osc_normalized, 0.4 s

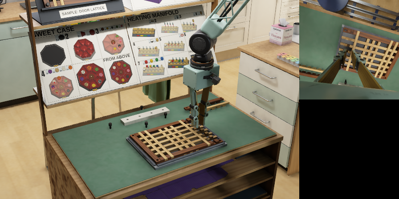R 600 399 91, 0 0 -100, -12 99 0, 22. Base. Camera -620 1306 950, 78 -43 -45, -49 -87 0

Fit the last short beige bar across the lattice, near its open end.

[0.206, -0.257, 0.014, -0.001, 0.005, 0.463, 0.75, 0.000, 0.000, 0.000]
